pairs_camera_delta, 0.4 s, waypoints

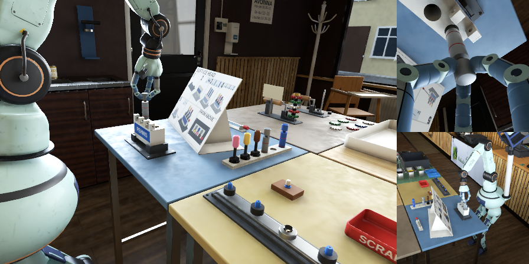R -193 -134 939, -24 81 54, -79 -48 38, 17, tips 0 -15 145, 14 8 146, -15 9 145. Base. Camera 378, 4 -94 -33

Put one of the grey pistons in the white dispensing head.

position x=+0 y=+23 z=+9 rotation rx=-0.5 ry=+0.0 rz=-0.2 grip=+12 thumb thumb_x=+0 thumb_y=+29 thumb_z=-20 index index_x=-40 index_y=-22 index_z=-38 middle middle_x=+38 middle_y=-19 middle_z=-33
